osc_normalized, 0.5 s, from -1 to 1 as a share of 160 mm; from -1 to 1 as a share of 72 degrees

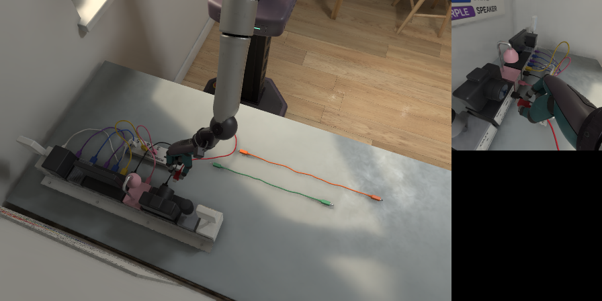R 704 31 882, 52 1 -85, 2 -100 0, 6, tips 17 31 124, 16 59 126, 7 45 62, -10 43 56, -22 42 51. Base. Camera 969 316 1797, -39 -17 -90, -37 93 -1

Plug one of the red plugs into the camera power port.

[0.113, 0.000, -0.215, 0.000, -0.006, -0.002, 1.00, -0.006, -0.002, -0.004, -0.001, 0.000, -0.004, 0.000, 0.000, 0.000, 0.000, 0.000, 0.000, 0.000, 0.000, 0.000, 0.000, 0.000, 0.000]
